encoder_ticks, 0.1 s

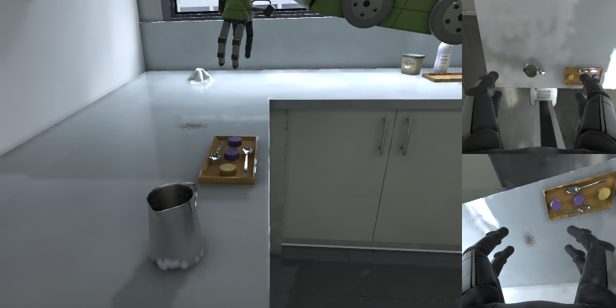R joints 16 1 87 34 115 151 22, 544 -344 1086, 11 -7 -99, 22 98 -5, 95, tips 18 -57 147, 18 54 147, -18 54 147, -18 -54 147. L joints -9 52 68 3 110 159 -150, 639 109 1243, 10 -2 -99, 0 -100 2, 126, tips 18 74 147, 18 -74 147, -18 -74 147, -18 74 147. Torso joints 763. Camera 457 552 1221, 11 -90 -42, -99 -10 -3
2235,2055,3035,2436,3359,3762,2303,95,18,-57,147,18,54,147,-18,54,147,-18,-54,147,1946,2642,2820,2078,3305,3855,336,126,18,74,147,18,-74,147,-18,-74,147,-18,74,147,763

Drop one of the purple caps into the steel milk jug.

2201,1982,2941,2618,3395,3685,2474,79,18,-50,147,18,43,147,-18,43,147,-18,-43,147,1947,2684,2824,2073,3305,3856,334,126,18,74,147,18,-74,147,-18,-74,147,-18,74,147,763
